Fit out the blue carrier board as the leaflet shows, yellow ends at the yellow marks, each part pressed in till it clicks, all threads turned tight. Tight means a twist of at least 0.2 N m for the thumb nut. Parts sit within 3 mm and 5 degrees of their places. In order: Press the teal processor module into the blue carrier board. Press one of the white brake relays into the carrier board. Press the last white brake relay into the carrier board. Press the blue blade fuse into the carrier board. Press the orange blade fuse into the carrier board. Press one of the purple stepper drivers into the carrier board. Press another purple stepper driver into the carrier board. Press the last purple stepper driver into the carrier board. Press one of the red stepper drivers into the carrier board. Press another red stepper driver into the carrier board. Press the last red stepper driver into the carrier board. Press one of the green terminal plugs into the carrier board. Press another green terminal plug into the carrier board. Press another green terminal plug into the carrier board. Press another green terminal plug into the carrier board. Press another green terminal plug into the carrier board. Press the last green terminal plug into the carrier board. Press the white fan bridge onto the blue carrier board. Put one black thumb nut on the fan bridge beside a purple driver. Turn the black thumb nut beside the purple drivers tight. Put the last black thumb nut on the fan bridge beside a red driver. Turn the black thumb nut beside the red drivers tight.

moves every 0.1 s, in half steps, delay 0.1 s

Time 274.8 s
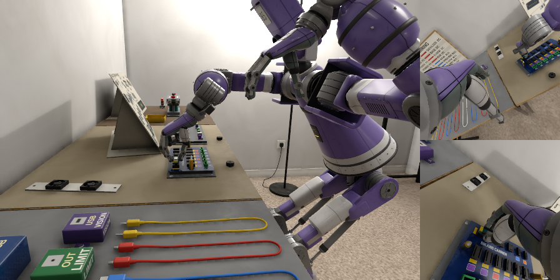C515 R474566451500600500400500495013t515532625i523559625m507560624r490543556e510513527 L537513406500600500599500512096t515512623i521394624m504394625r487393622e609514380

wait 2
R500506500500498500500t502524491i498487495m499491496
R500506500500494500500t502525490
hold
R498506500
R498508500
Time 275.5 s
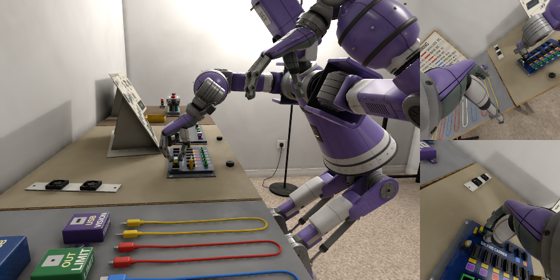C515 R474567451499600500400499493013t515532624i524559626m506560624r490543556e510513528 L537513406500600500599500512096t515512623i521394624m504394625r487393622e609514380

hold
R498510500
hold
R500512502
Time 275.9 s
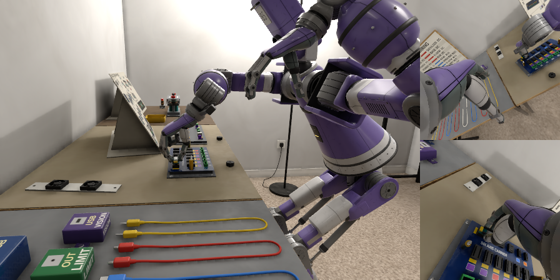C515 R474567451499600500400499493012t515532624i524559625m506560624r490543556e510514528 L537513406500600500599500512096t515512623i521394624m504394625r487393622e609514380

hold
hold
hold
hold
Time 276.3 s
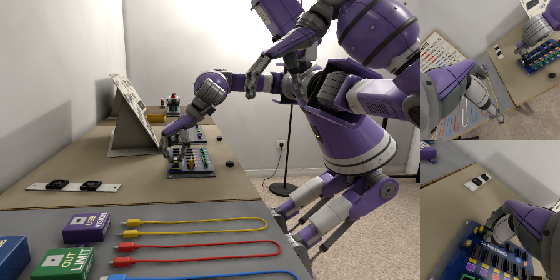C515 R474567451499600500400499493012t515532624i524559625m506560624r490543556e510514528 L537513406500600500599500512096t515512623i521394624m504394625r487393622e609514380

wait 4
R498514502t503527490i498485495m500489496
R498518502t503528489i498485494
R500520502
R500522502e500524504
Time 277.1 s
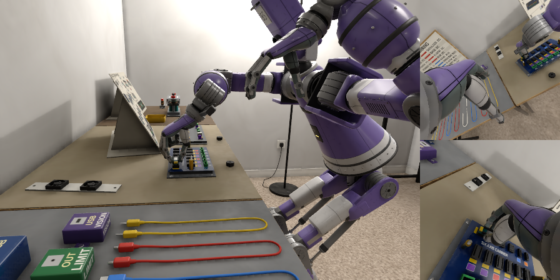C515 R474567451499600500400499493012t515532624i525559625m507560624r490543556e510514528 L537513406500600500599500512096t515512623i521394624m504394625r487393622e609514380

R500524502e500530504
R498524502m499489495e500528502
R500522500
R500524500
